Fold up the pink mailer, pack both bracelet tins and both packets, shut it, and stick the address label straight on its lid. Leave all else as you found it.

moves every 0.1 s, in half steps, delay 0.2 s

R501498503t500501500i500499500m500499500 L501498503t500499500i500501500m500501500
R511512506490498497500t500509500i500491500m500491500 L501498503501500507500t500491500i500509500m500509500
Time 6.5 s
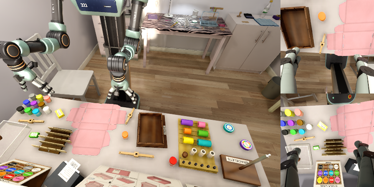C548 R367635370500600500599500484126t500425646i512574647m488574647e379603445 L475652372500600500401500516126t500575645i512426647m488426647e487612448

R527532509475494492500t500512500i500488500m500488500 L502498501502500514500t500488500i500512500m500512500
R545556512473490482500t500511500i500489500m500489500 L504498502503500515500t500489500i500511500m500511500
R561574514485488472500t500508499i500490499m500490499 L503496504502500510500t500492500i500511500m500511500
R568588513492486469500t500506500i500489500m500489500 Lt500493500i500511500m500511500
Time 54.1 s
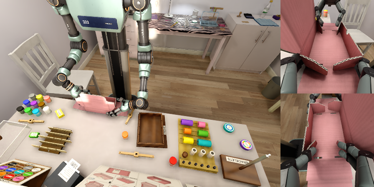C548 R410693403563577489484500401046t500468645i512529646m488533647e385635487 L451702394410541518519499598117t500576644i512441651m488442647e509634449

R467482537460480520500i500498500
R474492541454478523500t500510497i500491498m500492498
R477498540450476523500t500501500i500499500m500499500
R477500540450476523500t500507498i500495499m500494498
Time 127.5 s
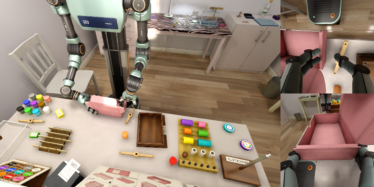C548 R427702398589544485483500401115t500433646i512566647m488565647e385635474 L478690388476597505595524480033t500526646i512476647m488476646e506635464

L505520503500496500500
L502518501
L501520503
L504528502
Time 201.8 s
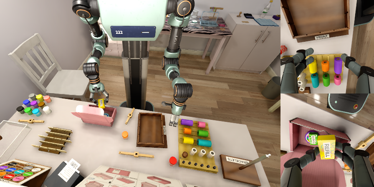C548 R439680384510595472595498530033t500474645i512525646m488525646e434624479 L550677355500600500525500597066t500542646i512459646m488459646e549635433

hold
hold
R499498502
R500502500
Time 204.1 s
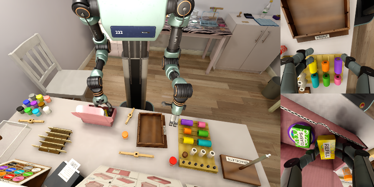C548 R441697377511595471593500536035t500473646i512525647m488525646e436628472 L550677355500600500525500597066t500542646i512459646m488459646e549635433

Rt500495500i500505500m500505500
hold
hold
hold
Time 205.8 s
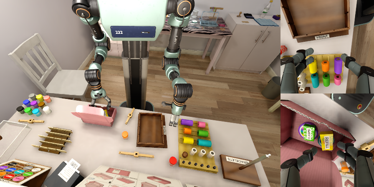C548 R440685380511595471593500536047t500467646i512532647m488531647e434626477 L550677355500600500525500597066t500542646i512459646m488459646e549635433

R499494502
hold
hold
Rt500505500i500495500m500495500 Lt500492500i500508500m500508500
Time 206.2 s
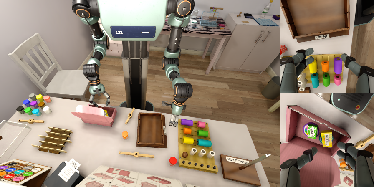C548 R439679382511595471593500536047t500467646i512532647m488531647e433625479 L550677355500600500525500597066t500542646i512459646m488459646e549635433

Lt500488500i500512500m500512500
Rt500505500i500495500m500495500 Lt500488500i500512500m500512500
Ri500498500m500499500 Lt500499500i500501500m500501500
Rt500506499i500496499m500496499 Lt500495499i500504499m500504499
Rt500502500i500499500m500499500 Lt500496500i500504500m500503500
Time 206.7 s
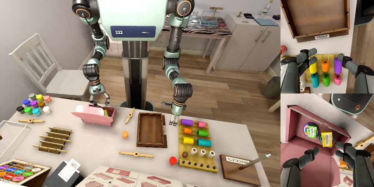C548 R439679382511595471593500536037t500472646i512527647m488527647e433625479 L550677355500600500525500597044t500531646i512470647m488470647e549635433

Rt500504499i500496499m500496499 Lt500495500m500505500
Rt500498500i500500501m500500501 Lt500499500i500500501m500501500
Lt500495499i500504500m500504500
Lt500499500i500502500m500502500
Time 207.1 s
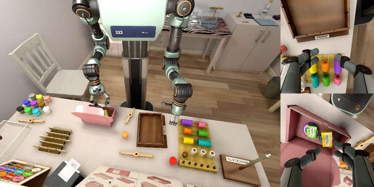C548 R439679382511595471593500536031t500476645i512524646m488524646e433625479 L550677355500600500525500597038t500528645i512473647m488473646e549635433

Lt500495499i500504499m500503500
Lt500501501i500501500m500500501
hold
Li500499500
Lt500501500
B498497499
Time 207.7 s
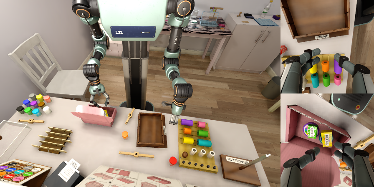C548 R439679382511595471593500536034t500474645i512525647m488525647e433625479 L550677355500600500525500597034t500526646i512475647m488474647e549635433

Lm500500499 B493489494
B486476487
B479464481
B472454476
B469449473
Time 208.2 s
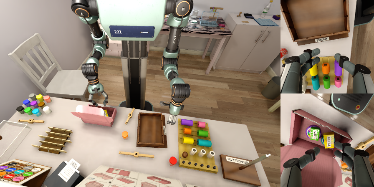C548 R433679386510595471594501533034t500474645i512525647m488525647e425624486 L543678357499600500528500596035t500526646i512475646m488475646e539635437

B467445471
B468446472
B471453475
B476461479
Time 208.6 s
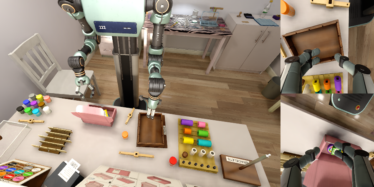C548 R408679403508595470596500527034t500474645i512525647m488525647e411624500 L515677366500600500534500594035t500526646i512475646m488475646e522635444

B481470483
B489482490
hold
hold
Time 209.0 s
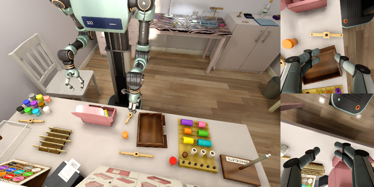C548 R386679420507595469598500520034t500474645i512525647m488525647e396625517 L491676376500600500540500591035t500526646i512475646m488475646e502635453

hold
hold
hold
hold
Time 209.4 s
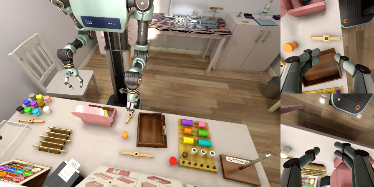C548 R387679420506595470598500520034t500474645i512525647m488525647e395625516 L492677376500600500541500591035t500526646i512475646m488475646e503635453

hold
hold
hold
R502472492503508490500 L487492486504492509500
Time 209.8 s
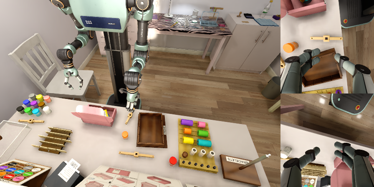C548 R386679420506595469598500520034t500474645i512525647m488525647e395625516 L491677376500600500541500591035t500526646i512475646m488475646e502635453

R502444483504516479500 L469484473510482519500
R501414471507524470500 L452476454517472527500
R501402464510532463500 L441474444522468532500
R503404454514542460500 L434470436526464536500
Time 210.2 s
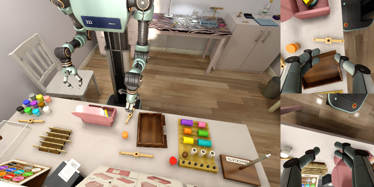C548 R387672418513595470599491513034t500474645i512525647m488525647e384627512 L487675373491600504533499594035t500526646i512475646m488475646e504634444

R508424446518550465500 L434470436529464535500
R512450438520556470500 L439472439530466534500
R514474435522558475500 L448476448527470530500
R514488435526558480500 L461480462522476523500
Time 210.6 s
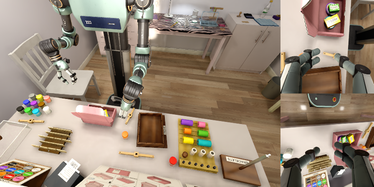C548 R387655407528592474592466480034t500474645i512525647m488525647e369631494 L472669360465592518510485598035t500526646i512475646m488475646e504627425

R513494437529556479500 L471484474515484515500
R510498438532556478500 L484490487509492509500
R507500438535554476500
R507498443538548475500
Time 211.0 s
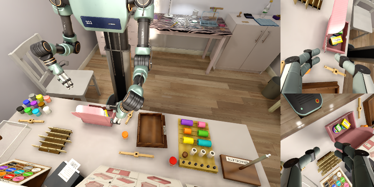C548 R390653394533592479569462439034t500474645i512525647m488525647e377634475 L464665352450583525499471596035t500526646i512475646m488475646e504623416

R509498444540546471500
R508500446541546469500
R504502448541544469500
R504508448542544472500
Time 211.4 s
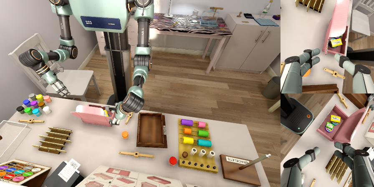C548 R392653382545589492536473411034t500474645i512525647m488525647e374631458 L464665352449582525499470596035t500526646i512475646m488475646e504623416

R505516446542546479500
R511534445546546490500
R511548445545544501500
R510550455537536508500
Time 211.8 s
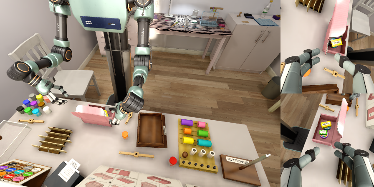C548 R394655370559581501502500400034t500474645i512525647m488525647e373626444 L464665352449582525499471596035t500526646i512475646m488475646e504623416

R507542470527526509500
R504522488514514507500
R501506498
R499498502
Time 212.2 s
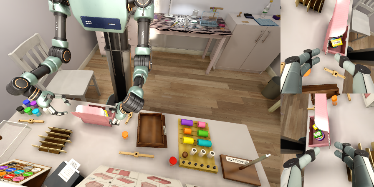C548 R396665362557582508479524405034t500474645i512525647m488525647e376622435 L464665352449582525499470596035t500526646i512475646m488475646e504623416

hold
R501500503t500503500i500496499m500496499 L499502502t500496500i500504500m500503500
R510512503494494499500t500502500i500497499m500497499 L492514503497504501500t500497499i500502500m500501500
R521524504489486499500t500505499i500494499m500495499 L485524508495510502500t500493498i500505499m500505499
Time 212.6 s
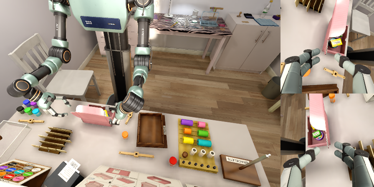C548 R395665362556582508478524405034t500474645i512525647m488525647e377622435 L464665352449582525499470596035t500526646i512475646m488475646e504623416

R524530506489488499500t500499500i500499500m500500501 L483528511495508502500t500499500i500500501m500500501
R522528505494494499500t500503500i500498500m500498500 L484528510497504501500t500496499i500503499m500503499
R521526507t500501501i500500501m500500501 L484526510t500501501i500501500m500501500
R518524505t500502500i500498500m500498499 L484522510t500497499i500503499m500503499
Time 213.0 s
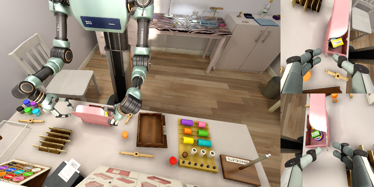C548 R399671362556582507485519403028t500476645i512521646m488522647e380624437 L461671353449582525504473596027t500522645i512478646m488477646e502624418

R510516503i500501500m500500499 L492516507t500502501i500500501m500501501
Ri500501500m500500499 Lt500498500i500502500m500501500
Ri500501500m500501500 Lt500502501i500499501m500500501
Rt500499501
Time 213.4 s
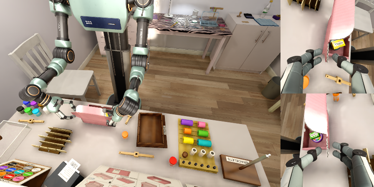C548 R402675362557582507485519403025t500478645i512520647m488520646e381624437 L458675354449582525504473596024t500521645i512480646m488479646e500624418

Rm500500501
hold
R501498503t500505500i500495500m500496500 Lt500495500i500506500m500505500
Rt500506500m500495500
Rt500506500i500495500m500495500 Lt500495500i500506500m500506500
Rt500506500i500495500m500495500 Lt500495500i500506500m500506500
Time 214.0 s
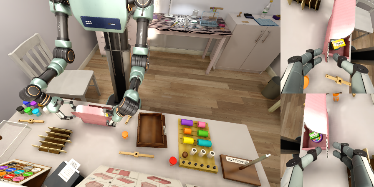C548 R402675362557582507485518403022t500480646i512519647m488519647e381624437 L458675354449582525504473596021t500520645i512482647m488481647e500624418

Rt500506500i500495500m500495500 Lt500495500i500506500m500506500
Rt500506500i500495500m500495500 Lt500495500i500506500m500506500
Rt500506500i500495500m500495500 Lt500495500i500506500m500506500
Rt500506500i500495500m500495500 Lt500495500i500506500m500506500
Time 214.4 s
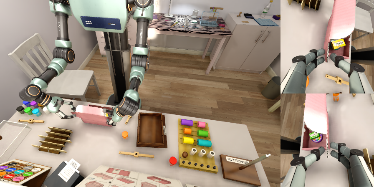C548 R402675362557582507485518403009t500487646i512513647m488513647e381624437 L458675354449582525504473596008t500513645i512489647m488488647e500624418

Rt500505500i500495500m500495500 Lt500495500m500506499
Rt500500499i500495500m500495500 Lt500498499i500503499m500503499
Rt500504498i500497499m500497499 Lt500492496i500507496m500506497
Rt500511495i500493497m500494497 Lt500487493i500511494m500510495
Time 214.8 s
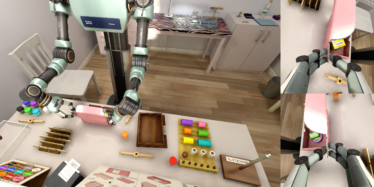C548 R402675362557582507485518403000t500492647i512509647m488509647e381624437 L458675354449582525504473596000t500510646i512493648m488493647e500624418

Rt500517492i500490495m500491495 Lt500485492i500512494m500511494
Rt500517492i500489495m500490495 Lt500485493m500511495
Ri500488494m500489495
hold
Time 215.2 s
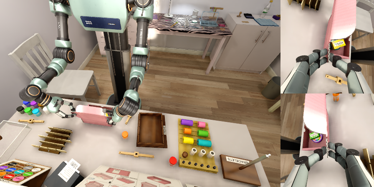C548 R402675362557582507485518403000t500493646i512508647m488508647e382624437 L458675354449582525504473596000t500509645i512494647m488494646e500624418

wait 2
R501496507499510502500 L500496509498490499500
R504496518501530503500 L500496518496472498500
R508496529501546503500 L499496529496460498500
R510494532501552503500 L499494533498454499500
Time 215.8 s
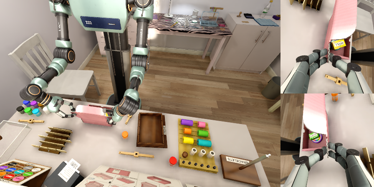C548 R402675363556583502477518405000t500493646i512508647m488508647e382626441 L458675355448583520496474597000t500509645i512494647m488493646e501626423

R513496532498552499500 L497496532496452503500
R517500529496552495500m500487494 L495502531495452506500
R517504529493552492500 L493504530493454510500
R519504528492550489500 L491504531493454514500
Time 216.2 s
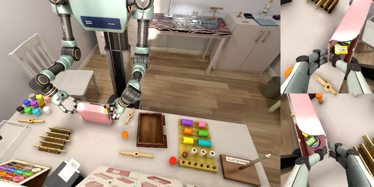C548 R404674368553583484447518417000t500494645i512508647m488510647e384632454 L458674360445583502468477592000t500508645i512494647m488493646e503631435

R521506529490550484500 L490508533493454517500
R522508527491548479500 L489510530493456521500
R524512524488548476500 L488514528492458523500
R523516521488546476500 L487516525493458526500
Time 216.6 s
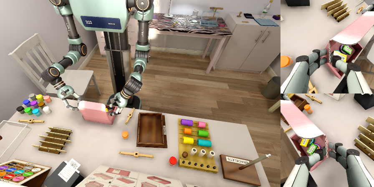C548 R406675374549576458420519443000t500494645i512508647m488509646e390635477 L457675366440576476439476576000t500509645i512493647m488494646e505635458

R523520521487544473500 L486520527494460529500
R524524519487540468500i500486494m500489496 L486522527494464533500t500485492m500509497
R522526518486536466500 L485524524494468533500
R521526516488530467500i500487495 L487526520495472531500
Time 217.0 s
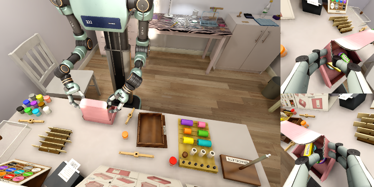C548 R410676378545562436411530467000t500492646i512509646m488509645e397633494 L456676371437562454425467558000t500510646i512493647m488493646e505633476

R520526510493522474500 L487524516499480524500
R515518501498510486500 Lm500514495
L489512499503500506500
L490510497
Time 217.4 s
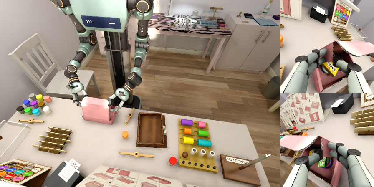C548 R411678381540551424411541480002t500492646i512510647m488514647e401630501 L455678374437551441422459547003t500511646i512492647m488489647e503631484

L491510500503504504500
R511512497
hold
L491508500
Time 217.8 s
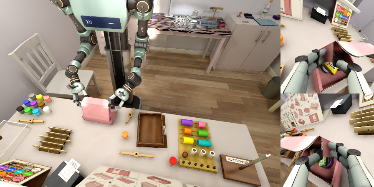C548 R411678381540551424411541481002t500492646i512510647m488514647e402630501 L455679374437551441422459547003t500511646i512492647m488489648e503631484

hold
hold
hold
hold
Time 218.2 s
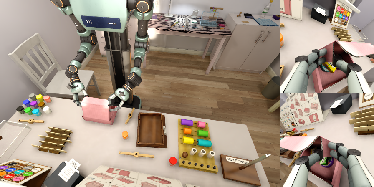C548 R411678381540551424411541481003t500492646i512510647m488514647e402630501 L455679374437551441422459547003t500511646i512492647m488489648e503631484

hold
hold
hold
hold
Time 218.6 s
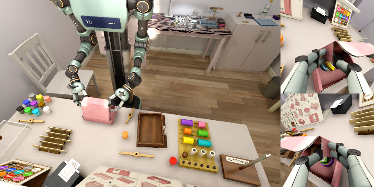C548 R411678381540551424411541481003t500492646i512510647m488514647e402630501 L455679374437551441422459547003t500511646i512492647m488489648e503631484

hold
hold
Li500513495m500516493
hold
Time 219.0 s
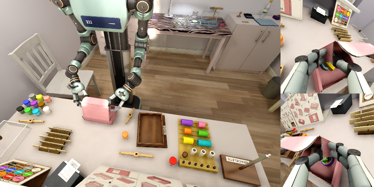C548 R411678381540551424411541481003t500492646i512510647m488514647e402630501 L455679374437551441422459547003t500510646i512492647m488489648e503631484

hold
hold
hold
hold
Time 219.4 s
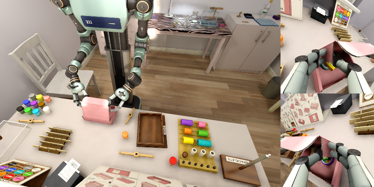C548 R411678381540551424411541481003t500492646i512510647m488514647e402630501 L455679374437551441422459547003t500510646i512492647m488489648e503631484

hold
hold
hold
hold
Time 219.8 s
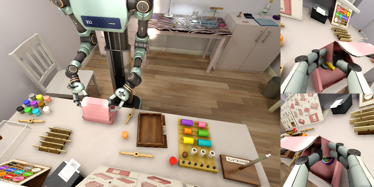C548 R411678381540551424411541481003t500492646i512510647m488514647e402630501 L455679374437551441422458547003t500510646i512492647m488489648e503631484

hold
hold
hold
Lt500483492i500512496
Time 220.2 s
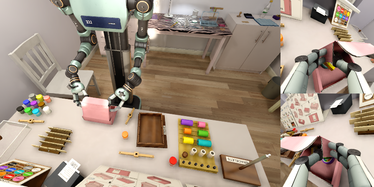C548 R411678381540551424411541481003t500492646i512510647m488514647e402630501 L455679374437551441422458547003t500510646i512492647m488489648e503631484

hold
Lm500517493
R510512498500494496500t500515493i500487495m500484495 L490510502502504505500t500485493i500511497m500516494
R513518509490494497500t500513494i500489496m500486496 L492516511492504507500t500487494i500509497m500514495
R514524521480496499500t500511495i500490497m500487496 L494524524480506508500t500489495i500508498m500512496
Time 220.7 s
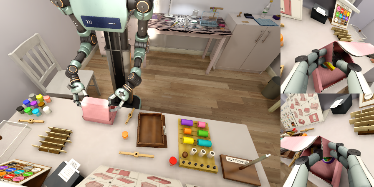C548 R411678381540550423411541481003t500492646i512510647m488514647e401630501 L455679374437550441422458547003t500510646i512491647m488489648e503631484

R515530528473496500500t500510496i500491497m500488497 L495528531474506507500t500490495i500507498
R514532530472494501500t500509496m500489497 L494530533474506507500t500491496i500506499m500511496
R512534524471494503500t500508497i500492498 L495532527471506508500t500492496m500511496
R512536520469496504500 L495532522469506507500m500510496
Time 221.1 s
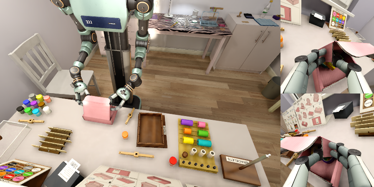C548 R412681386539537416410535473004t500492646i512512647m488515648e401628507 L456682379435537433424465555004t500510646i512490648m488488648e504629489

R510534516469496504500t500507497m500489497 L495530518469504507500t500493497
R507530513470496505500m500490497 L495526513470504505500
R505522507480496503500 L496518507480504503500
Lt500494497
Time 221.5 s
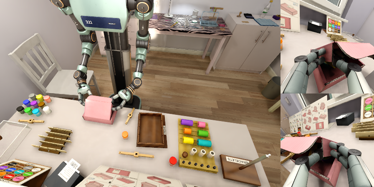C548 R413686389539519410409524466005t500492647i512512648m488515648e400629506 L456687382434519427425476562005t500510646i512489648m488488648e505630488

Rt500507497i500492498 L495504502i500507498
hold
Lt500495498i500505499m500507498
Lt500498499i500502499m500502499
Lt500501500i500499500m500499500
Lt500502500i500498500m500498500
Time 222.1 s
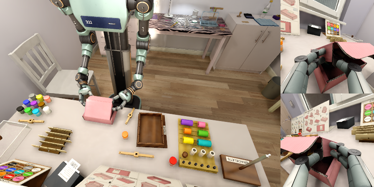C548 R413687390539515409409522465004t500492647i512512648m488514648e399629505 L456688382434516427426477563005t500511646i512489648m488488648e506630487

Lt500504500i500497500m500497500
Lt500504500i500496500m500496500
Lt500511500i500488499m500490499
Li500487499m500489498
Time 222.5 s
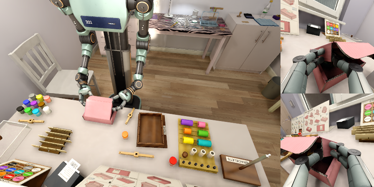C548 R413687390539515409409522465004t500492647i512512648m488514648e399629505 L456688383433516428426477563011t500514646i512486648m488485648e506630487

Lt500507499i500488498m500490497
Li500497499
Li500502500
Lm500501501
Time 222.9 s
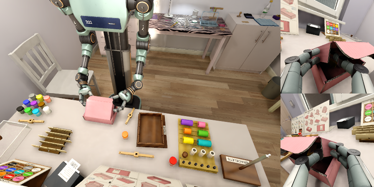C548 R413687390539515409409522465004t500492647i512510648m488514648e399629505 L456688383433516428426477564033t500524645i512473646m488473645e506630487

L503498504m500504501
L515496515m500504501
L533492528498504499500i500501500m500504501
L555486524496518491500
